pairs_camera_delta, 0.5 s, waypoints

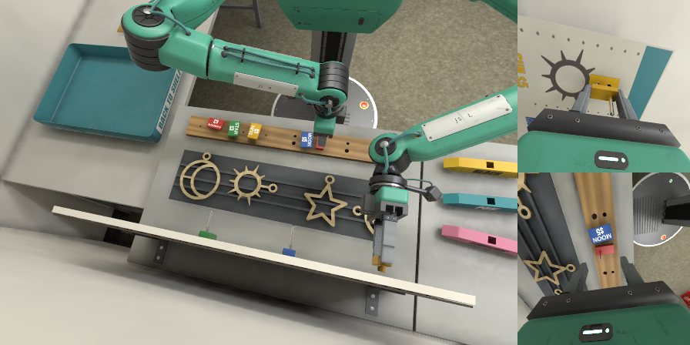R 179 -114 792, 14 33 94, 20 -93 29, 63. L 230 157 534, -20 93 -29, -13 -32 -94, 47. Base. Camera 837, -14 -32 -94

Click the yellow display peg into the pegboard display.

R: position x=+1 y=+0 z=-1 | L: position x=-3 y=+17 z=-6 rotation rx=+0.6 ry=+0.0 rz=+0.0 grip=-10 | base forward=+0 left=+0 turn_left=+0.1
